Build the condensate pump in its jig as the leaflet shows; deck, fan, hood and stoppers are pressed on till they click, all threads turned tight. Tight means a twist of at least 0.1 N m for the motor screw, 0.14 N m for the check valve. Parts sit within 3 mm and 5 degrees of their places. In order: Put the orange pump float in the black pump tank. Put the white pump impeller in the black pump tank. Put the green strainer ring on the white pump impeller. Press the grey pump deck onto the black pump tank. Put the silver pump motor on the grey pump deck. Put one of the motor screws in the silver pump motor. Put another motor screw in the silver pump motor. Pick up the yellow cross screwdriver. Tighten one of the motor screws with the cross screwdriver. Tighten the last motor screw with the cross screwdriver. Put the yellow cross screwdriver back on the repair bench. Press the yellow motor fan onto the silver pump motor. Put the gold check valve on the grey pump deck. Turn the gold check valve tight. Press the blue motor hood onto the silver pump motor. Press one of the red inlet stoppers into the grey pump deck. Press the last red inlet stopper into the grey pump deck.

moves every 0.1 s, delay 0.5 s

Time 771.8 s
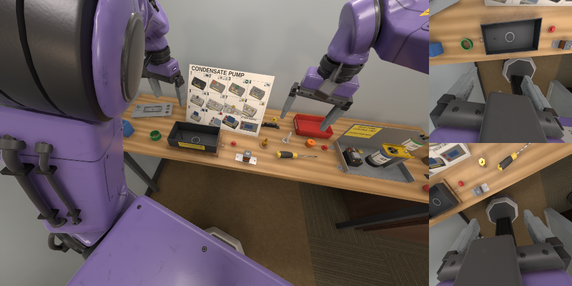C553 R562569322500600500589500455094e592517244 L462576356500600500589500455094e477505275

hold
R500497500 L500497500
R500491500e500491500 L500491500e500491500
R500482500e500482500 L500482500e500482500
R500475499e500475500 L500474500e500475500
R500470499e499474500 L500470499e499474499
R500471500e499474500 L500471499e499475499
R499474500e499475500 L500475500e499475500
R500476500e500476500 L500476500e500476500
R500477500e500476500 L500477500e500476500
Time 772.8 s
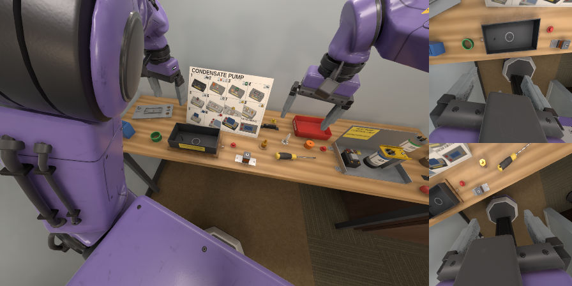C553 R562569322500600500589500455094e592518244 L462576356500600500589500455094e477506275

R500481500e502477500 L500481500e501477501
R500489500e502484501 L500489500e502483502
hold
hold
hold
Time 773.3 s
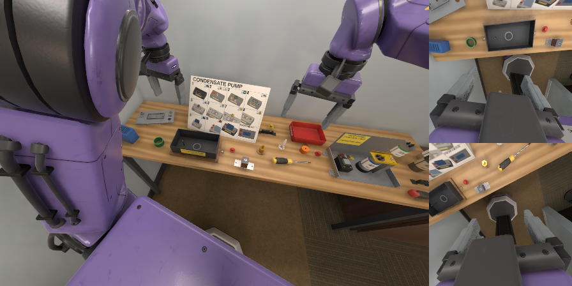C553 R562567322500600500589500455094e591518244 L462575356500600500589500455094e476506275

hold
hold
hold
Le493497499
L500500500e484494499
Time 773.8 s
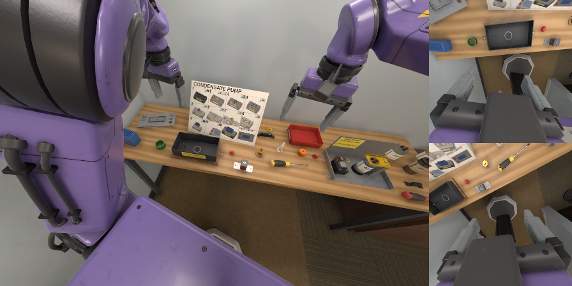C553 R562569322500600500589500455094e592517244 L462577356500600500589500455094e477505275

Le480493499
hold
hold
hold
hold
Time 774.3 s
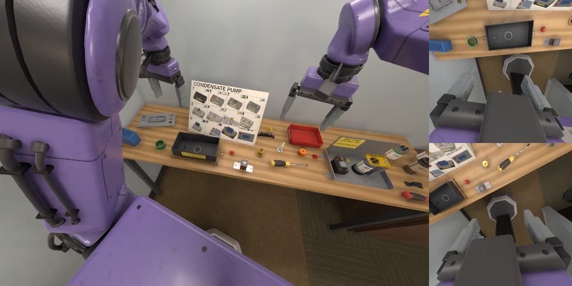C553 R562569322500600500589500455094e592517244 L462577356500600500589500455094e476505275

B500500503
B500500514
B500500530
L497500500 B500500546
R497500501 B500500558
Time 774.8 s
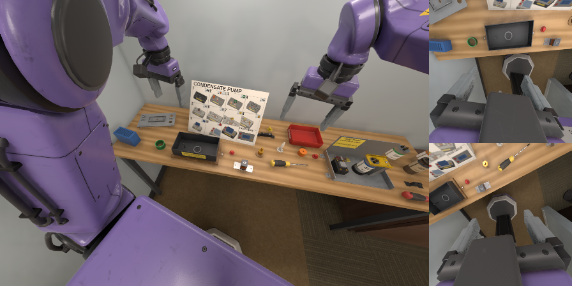C553 R562569322500600500589500455094e592517244 L462576356500600500589500455094e471503275

R497500501 B500500566
B500500570
B500500569
R500499499 L500499499 B500500563
B500500553
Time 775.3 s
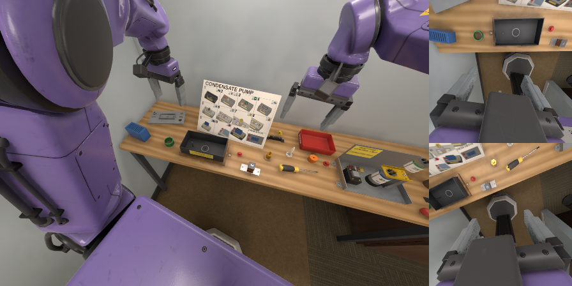C553 R562569322500600500589500455094e592517242 L462576356500600500589500455094e472503276

B500500541
R502500499 B500500525
L502500499 B502500510
R503500498 L504500499 B510500500
L504500500 B524500498
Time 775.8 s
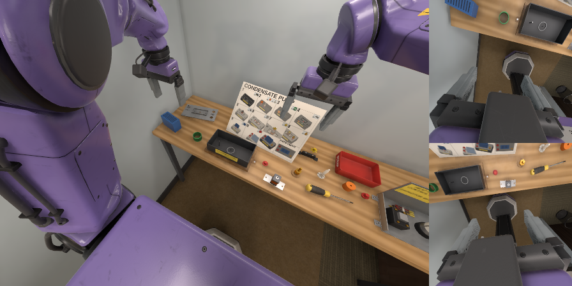C553 R562569322500600500589500455094e592517242 L462576356500600500589500455094e472503275

B539500499
B551500500
B557500500
B559500499
B556500499
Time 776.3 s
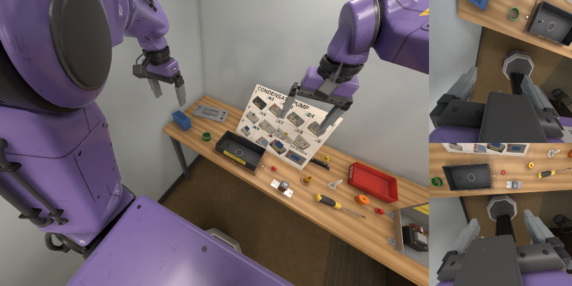C552 R563568323500600501589500455094e592517244 L462576357500600500589500455094e471503275

B548500500
B536500500
L498498497 B522500500
hold
hold
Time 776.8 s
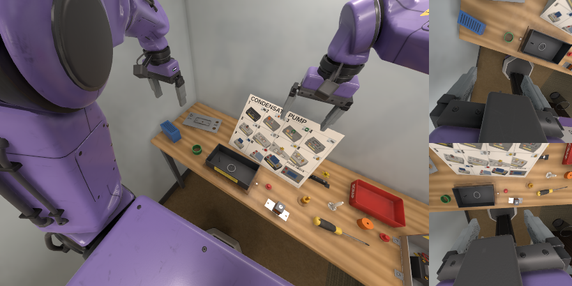C553 R562569322500600500589500455094e590517240 L462577356500600499589500455094e470503271

hold
hold
hold
hold
hold
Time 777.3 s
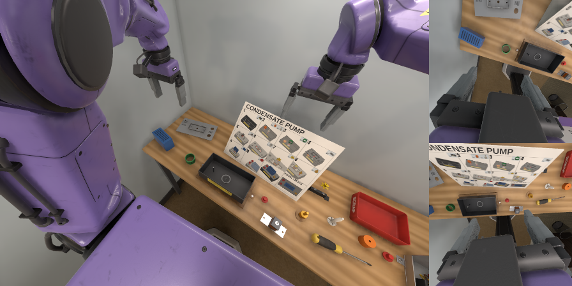C553 R562569322500600500589500455094e592517242 L462577356500600499589500455094e471503274

hold
hold
hold
hold
R510510494500502500468
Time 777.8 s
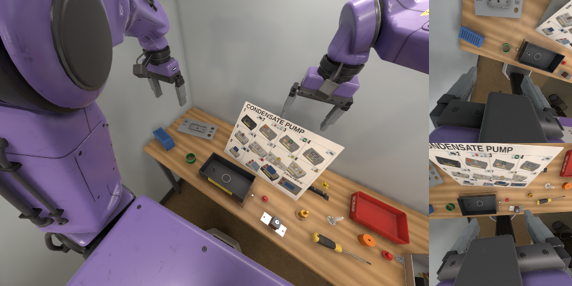C553 R562569322500600500589500455094e592517243 L462577356500600500589500455094e471503274

R519519486500503500500
R530528477500505500500
R536533472500506500500
R540537470500507500500
R539538471500506500500
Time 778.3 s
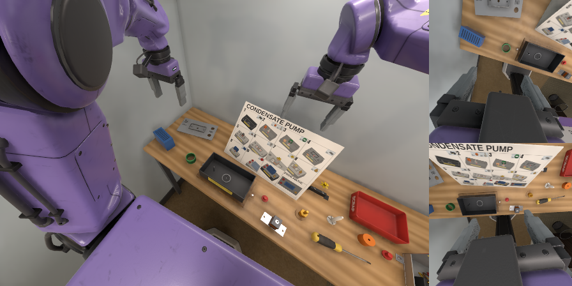C553 R562569322500600500589500455089e592517244 L462576356500600500589500455094e471503275

R539538471499506500500
R539538471499507500500
R539538470499507500500e522516470
R539538470500507500500
R539538470500506500500
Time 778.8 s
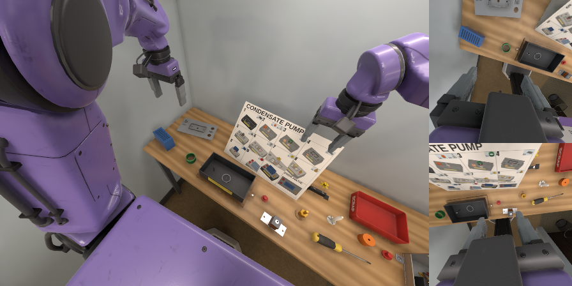C553 R578584311500600501585500447062e605521234 L462576356500600500589500455094e471503275

R539538471500506499500
R539538471499507499500
R539537471499507499500
R539538470499507500500
R540538471500506500500
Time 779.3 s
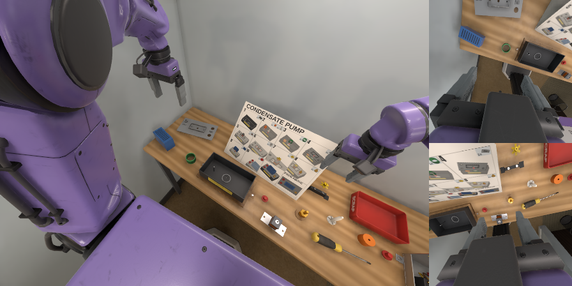C553 R596602297499600500579501438062e617529219 L462576356500600500589500455094e471503275

R540538471500506499500
R540538471500507499500
R540538471500507499500
R540538470499507499500
R540538470499507499500
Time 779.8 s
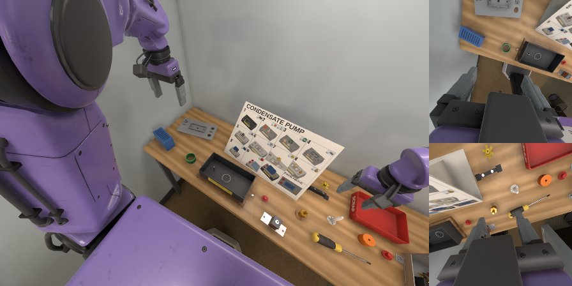C553 R615620283499600500572501430062e625541205 L462576356500600500589500455094e471503275

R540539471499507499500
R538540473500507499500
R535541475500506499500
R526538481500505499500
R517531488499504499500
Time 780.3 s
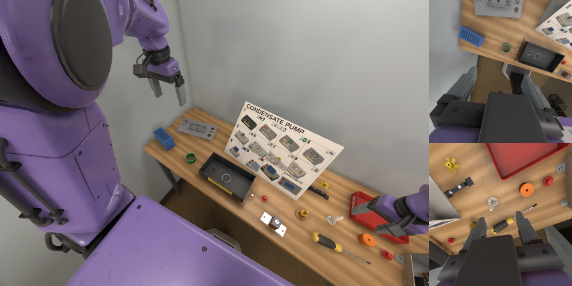C553 R633639270499600500564501423062e628555191 L462576356500600500589500455094e471503275

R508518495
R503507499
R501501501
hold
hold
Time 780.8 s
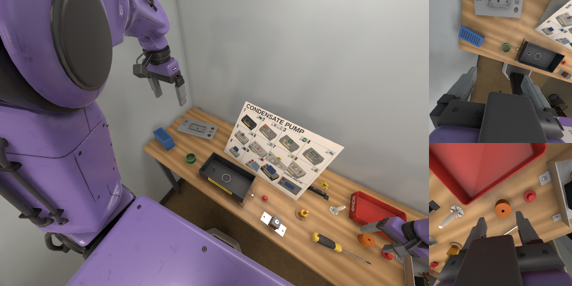C553 R648657259499600500556501417062e627567185 L462576356500600500589500455094e471503275

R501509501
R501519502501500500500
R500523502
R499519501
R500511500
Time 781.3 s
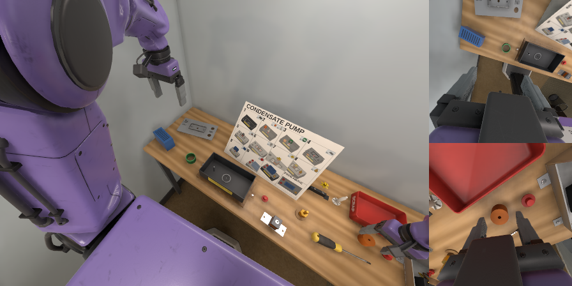C553 R650661258500600500555500416062e628565188 L462576356500600500589500455094e471503275

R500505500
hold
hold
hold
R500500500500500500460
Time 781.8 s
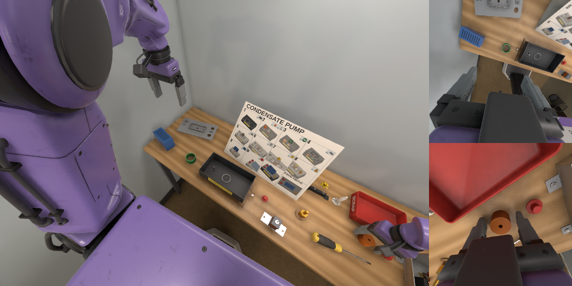C553 R650668258500600500555500416062e629564193 L462576356500600500589500455094e471503275

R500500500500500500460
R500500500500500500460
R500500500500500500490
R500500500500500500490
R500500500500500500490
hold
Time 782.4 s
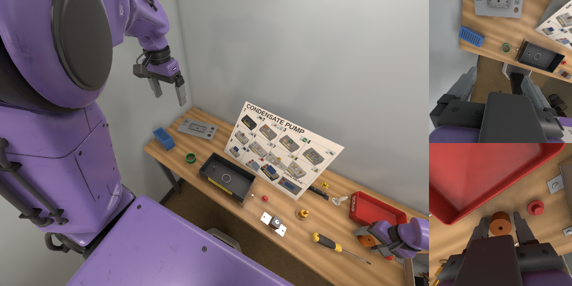C553 R650669258500600500555500416040e630564194 L462576356500600500589500455094e471503275

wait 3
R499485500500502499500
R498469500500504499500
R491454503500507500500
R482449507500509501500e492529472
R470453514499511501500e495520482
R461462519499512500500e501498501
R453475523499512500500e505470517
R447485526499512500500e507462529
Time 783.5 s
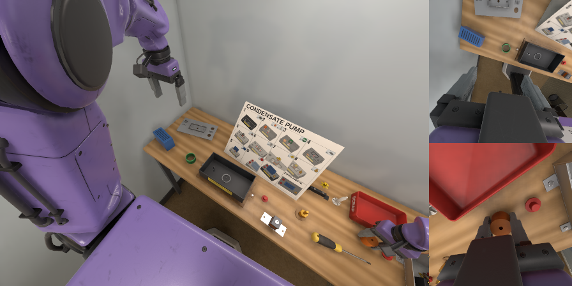C553 R650664258501600501553500415038e629565189 L462576356500600500589500455094e471503275

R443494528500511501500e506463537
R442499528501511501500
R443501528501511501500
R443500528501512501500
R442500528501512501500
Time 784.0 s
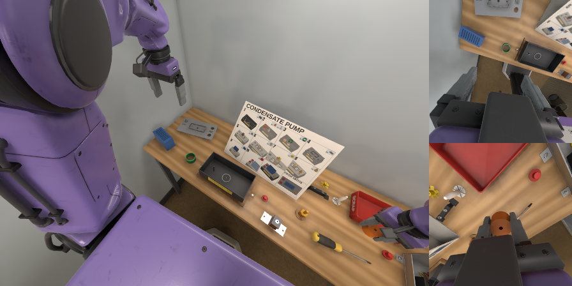C553 R636644265501600500538500407038e627567185 L462576356500600500589500455094e471503275

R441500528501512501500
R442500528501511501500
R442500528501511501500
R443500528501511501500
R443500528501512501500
